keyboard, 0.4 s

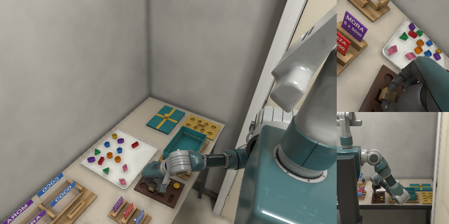R -38 782 487, 0 100 0, -91 0 42, 10, tips 15 28 125, 16 61 126, 7 44 65, -10 41 59, -22 40 53. Base. Camera 1628, 2 63 78, 100 -4 0

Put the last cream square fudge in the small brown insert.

> f2 x10
